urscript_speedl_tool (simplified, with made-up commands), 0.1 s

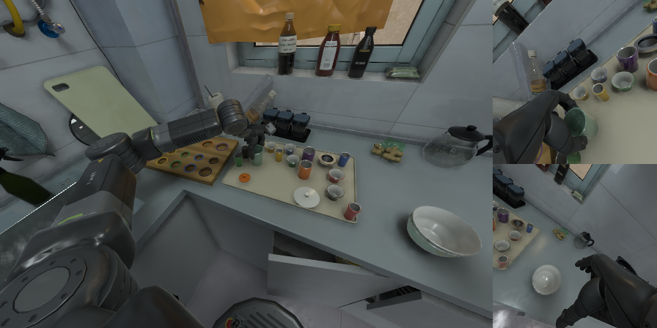R 412 219 100, 0 100 0, 52 0 85, 96, tips 15 -12 123, 21 106 124, 4 106 125, -13 107 122, -28 104 102. L 4 410 485, 0 100 0, -44 0 -90, 49, tips 15 -14 124, 24 -78 125, 6 -78 125, -10 -40 63, -21 -40 57. Base. Head 32 37. Camera 1273, -6 70 71, 100 8 0

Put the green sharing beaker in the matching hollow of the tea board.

right: speedl(in_tool([0.000, 0.000, 0.000, 0.00, 0.00, 0.00]), a=5)
right: rq_move(0)
right: set_thumb([0.000, 0.000, 0.000])
right: set_index([0.000, 0.000, 0.000])
right: set_middle([0.000, 0.000, 0.000])
right: set_ring([0.000, 0.000, 0.000])
right: set_little([0.000, 0.000, 0.000])
left: speedl(in_tool([0.001, 0.002, -0.042, 0.00, 0.00, 0.00]), a=5)
left: rq_move(164)
left: set_thumb([0.000, 0.000, 0.000])
left: set_index([0.000, 0.000, 0.000])
left: set_middle([0.000, 0.000, 0.000])
left: set_ring([0.000, 0.000, 0.000])
left: set_little([0.000, 0.004, -0.013])
set_base([0.000, 0.000, 0.00])
set_head([0.00, 0.00])
